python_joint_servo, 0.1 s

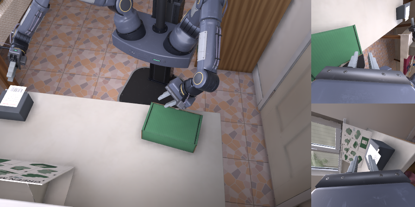R joints 30 49 -24 78 -75 -66 112, 630 -477 890, 93 33 -19, -6 -38 -92, 30. L joints -8 34 -31 78 33 77 -41, 532 217 959, 4 -59 -81, -23 -79 56, 30. Torso joints 450. Base. Camera 1107 352 1790, -54 -16 -82, -36 93 5
right.servo_j([0.520, 0.852, -0.417, 1.356, -1.303, -1.160, 1.955])
right.gripper.move(0.030)
left.servo_j([-0.144, 0.599, -0.533, 1.370, 0.584, 1.339, -0.714])
left.gripper.move(0.030)
torso.move(0.450)
base.move(0.000, 0.000, 0.000)

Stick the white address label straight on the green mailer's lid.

right.servo_j([0.573, 0.887, -0.446, 1.314, -1.373, -1.294, 2.131])
left.servo_j([-0.143, 0.600, -0.533, 1.370, 0.584, 1.338, -0.715])
base.move(0.000, 0.000, -0.001)
